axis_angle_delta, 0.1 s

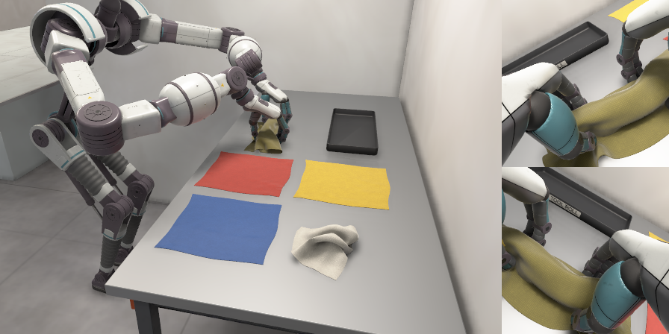R 767 -107 883, -1 16 -99, 99 15 2, 55, tips 21 21 153, 30 92 154, 6 99 155. L 762 22 884, 0 -17 -99, -100 7 -1, 23, tips 22 -38 153, 30 -80 155, 6 -82 154. Base. Camera 1040 -1446 1435, -22 87 -44, 97 24 0

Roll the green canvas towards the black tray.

right position: 0.0 0.0 0.4; rotation: -0.12 0.05 -0.99 0.3; gripper: 4.0; thumb: 0.2 1.1 -0.1; index: 0.0 -0.4 -0.1; middle: 0.0 -0.7 -0.1
left position: 0.0 0.0 0.3; rotation: -0.06 -0.68 -0.73 0.1; gripper: 0.7; thumb: 0.0 -0.8 -0.2; index: 0.0 0.7 -0.2; middle: 0.0 0.3 -0.1
base: 0.0 0.0 0.0
